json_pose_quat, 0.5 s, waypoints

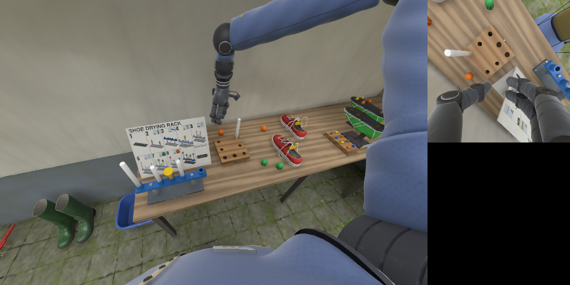R 729 -155 288, -2 3 -100, -78 63 3, 28, tips 0 -26 176, 15 24 178, -15 25 178. Base. Head -10 47. Camera 135 -19 763, 66 -11 -74, -17 -99 0
{"arm": {"position": [0.729, -0.155, 0.288], "rotation": [0.000, 0.430, -0.903, -0.018], "gripper": 0.028, "thumb": [0.000, -0.026, 0.176], "index": [0.015, 0.024, 0.178], "middle": [-0.015, 0.025, 0.178]}, "base": [0.000, 0.000, 0.000], "head": [-0.169, 0.827]}

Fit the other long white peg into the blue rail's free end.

{"arm": {"position": [0.805, -0.295, 0.244], "rotation": [-0.002, 0.431, -0.903, 0.000]}}
